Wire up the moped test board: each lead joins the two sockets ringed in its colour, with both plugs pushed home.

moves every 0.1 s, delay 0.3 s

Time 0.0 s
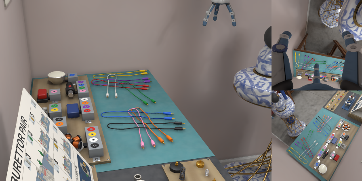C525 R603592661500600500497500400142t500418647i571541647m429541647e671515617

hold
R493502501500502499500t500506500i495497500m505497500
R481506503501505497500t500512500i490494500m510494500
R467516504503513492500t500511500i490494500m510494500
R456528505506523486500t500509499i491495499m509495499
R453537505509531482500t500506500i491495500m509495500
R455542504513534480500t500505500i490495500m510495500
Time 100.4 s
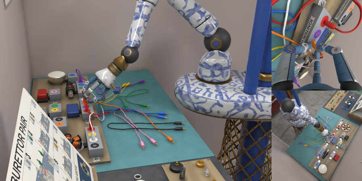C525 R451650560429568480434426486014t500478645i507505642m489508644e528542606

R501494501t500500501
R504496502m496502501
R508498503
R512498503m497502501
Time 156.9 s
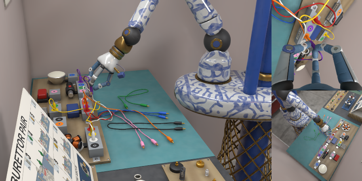C525 R454637554432571482431430480012t500473646i508498639m493499639e535534602

hold
hold
R501502501
R502505502500500499500
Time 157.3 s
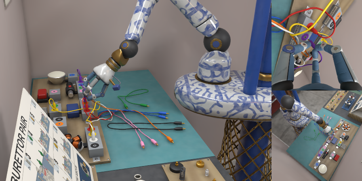C525 R451642551430569481434427480012t500473646i508498639m493498639e530539603

R502505502
R501505500
R500505500
R500505500
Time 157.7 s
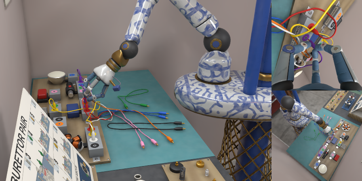C525 R451644551430569481434428480012t500473646i508498639m493498639e530539604

R500505500
R501505500
hold
hold
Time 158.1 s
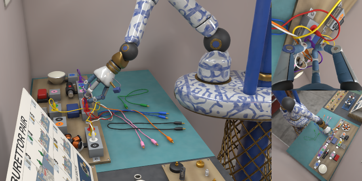C525 R451646551431569481434428480012t500473646i508498639m493499639e528541604

hold
R500505500
R501507500
R501508500
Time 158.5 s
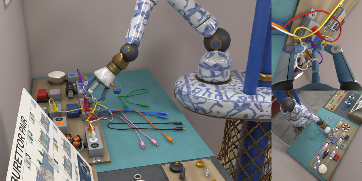C525 R452646551430569481434428480012t500473646i508499639m493499639e528541604

R502509500t500501500
R502510500
R502511500i482494487m518493487
R501511500
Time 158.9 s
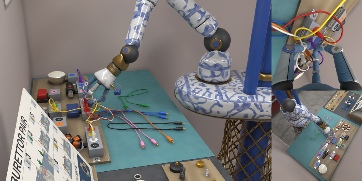C525 R452648551430569481434427480012t500473646i508501640m493501640e527542605

R502511500i482495487m518494487
R501511500
hold
hold
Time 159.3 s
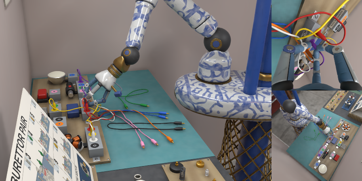C525 R453650552430568481435427480013t500474646i508504640m493504640e526544606

R499505499t500501501i503502503m497501503
R498501499t500503501i511506507m489505507
R498498499t500504501
R499495500t500503499i503502503m497502503
R504495501t500507497i493496497m507496497
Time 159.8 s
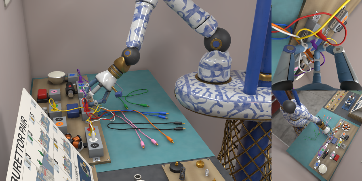C525 R453650552430569481434427480014t500476646i509505641m492505641e526544605

R509498502t500501500i501501501m497502501
R512499503
R513498504m494503502
R508498503
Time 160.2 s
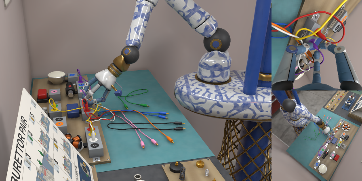C525 R454649552431569481434428480014t500482645i512507644m489507644e528542605

R503500501
hold
hold
R503490501e508492501
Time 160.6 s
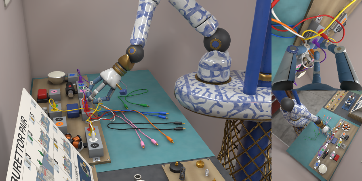C525 R458648553430569481434428480023t500480646i517510647m483510646e529540606

R507479502e518483500
R511470503
R512466503
R510471503
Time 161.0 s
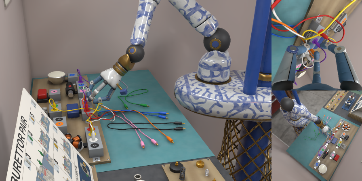C525 R458645553431569481433428480023t500480646i517510647m483510646e533537606

R506480502
R503491501
hold
hold
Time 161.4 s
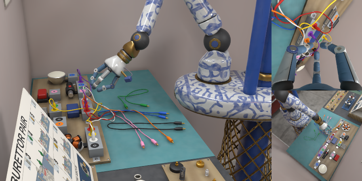C525 R463633554430569481434428480023t500480646i517510647m483510646e545527603

hold
B499502500
B498507500
B496514500
B494521500
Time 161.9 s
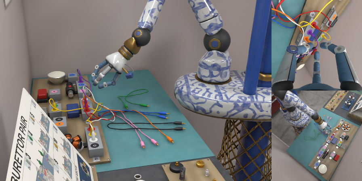C525 R463631554431569481434428480023t500480646i517510647m483510646e546527603

B492528500
B491533500
B490538500
R500499500 B488541499
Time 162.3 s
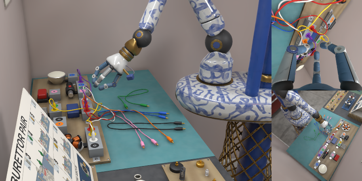C525 R465632548431569480434428480023t500480646i517510647m483510646e548527594

B487543499
B488543500
B488542500
B489540500
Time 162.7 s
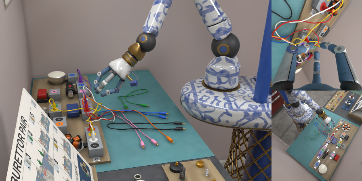C525 R469631531431569481433428480023t500480646i517510647m483510646e553526577

B490536500
B491532500
B492526500
B494519500
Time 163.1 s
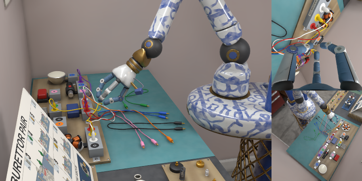C525 R474631513430569481434428480023t500480646i517510647m483510646e557526560

B497511500
hold
hold
hold
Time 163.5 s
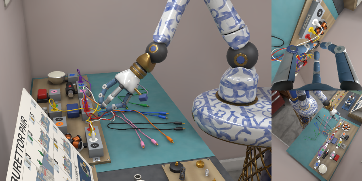C525 R476631503430569481434428480023t500480646i517510647m483510646e559526551

hold
hold
Re502498493
Re506495483
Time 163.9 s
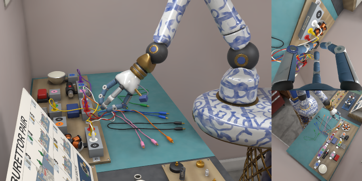C525 R476631503431569481434428481023t500480646i517510647m483510646e559526551

Re508494477
Re508494476
Re508495478
Re507497479
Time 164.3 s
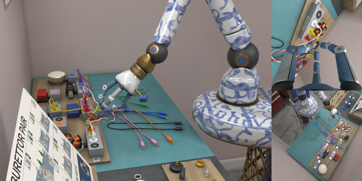C525 R476631503431569480434428480023t500480646i517510647m483510646e561525545

Re507498480
R505500502500500499500e508497484
R514500506500500496500
R524501510501501488500
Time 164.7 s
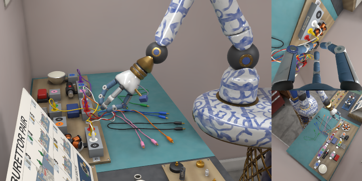C525 R476631503431569480434428480023t500480646i517510647m483510646e564523537

R534503515502501477500
R540504515502501468500
R541505515503502463500
R538506515505503460500
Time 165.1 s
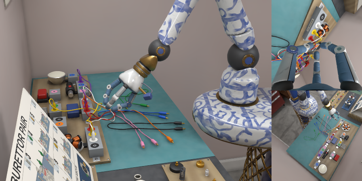C525 R484632506439577481425437480024t500480647i517510647m483510646e572520535

R536509516506503459500
R534512515507503460500
R534515513507503460500
R534519512508503460500
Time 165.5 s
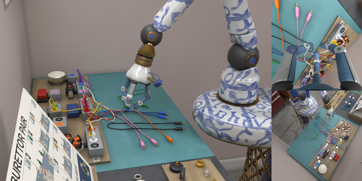C525 R502635513486598487403484481024t500480647i517510647m483510646e570521531

R534525512509502460500
R534530511509502463500
R531535509508501468500
R525533507506500478500
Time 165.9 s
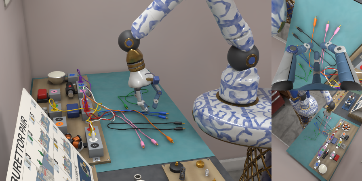C525 R518642519541591498410541487024t500480647i517510647m483510646e550534525

R516525504503500489500
R510516502
hold
hold
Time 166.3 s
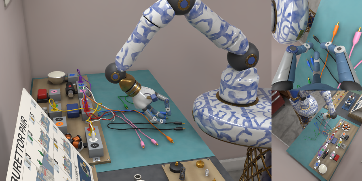C525 R531655523574567506433574494024t500480647i517510647m483510646e535550522

hold
hold
R508508502500503501500
R516515504500504501500
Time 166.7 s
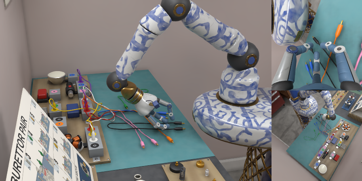C525 R532658523574567506434575494024t500480647i517510647m483510646e535551521

R517516504500503500500
R512513502
R507516501
R504519500
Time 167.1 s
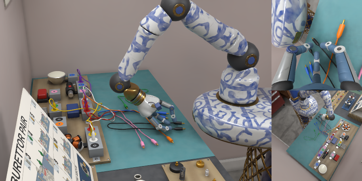C525 R537662524574567503433574497024t500480647i517510647m483510646e534552522

R503516500i503506503m498506503
Ri504514505m496511505
R504509500i505518507m494515507
Ri506521507m493517508
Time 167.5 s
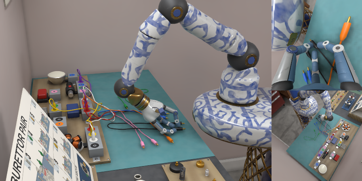C525 R538667525574567503433574497017t500480647i514497642m485497641e532554522

Rt500501500i508523508m492520508
Rt500495500i487505498m516504497
Rt500491500i478499488m523501488
Rt500489500
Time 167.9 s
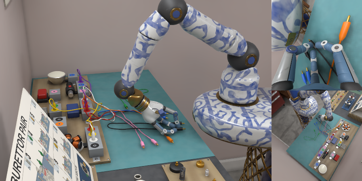C525 R538667525574567503433574497017t500479647i514496642m485496642e532554522

Rt500492500i483502490m517503490
Rt500498500
Rt500505500
Rt500507500i484503491
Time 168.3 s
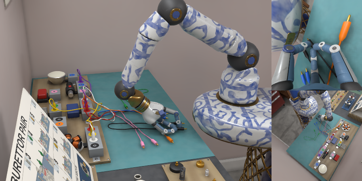C525 R539668525574567503433574497018t500470647i507492637m494492637e532555522

hold
hold
Rt500508499
Rt500513497
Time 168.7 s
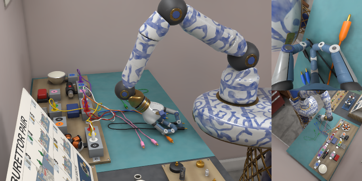C525 R539668525574568503432574497017t500471647i507492637m494492637e532554522

Rt500516495
Rt500519493
Rt500520492
Rt500520490
R501505500
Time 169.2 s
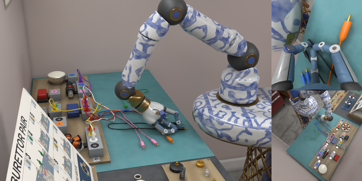C525 R539668525574567503433574497014t500474648i507493638m494493638e532554522

R499495500
R496483500500500501500
R486468501499500505500t500491504
R476457501498500511500t500483507i483496488m518497488
